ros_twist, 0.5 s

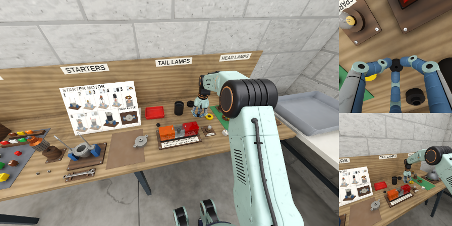R 569 -130 58, -1 0 -100, 85 52 -1, 19, tips 0 -16 145, 16 9 146, -15 9 145. Base. Camera 61 192 615, 71 -16 -69, -22 -98 0

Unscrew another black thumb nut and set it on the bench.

twist: {linear: {x: -0.001, y: 0.001, z: -0.075}, angular: {x: 0.00, y: 0.00, z: 0.00}}
gripper: {position: 0.004}
thumb: {thumb_x: 0.000, thumb_y: -0.016, thumb_z: 0.009}
index: {index_x: 0.021, index_y: 0.011, index_z: 0.015}
middle: {middle_x: -0.018, middle_y: 0.009, middle_z: 0.013}
cmd_vel: {linear: {x: 0.000, y: 0.000}, angular: {z: 0.000}}
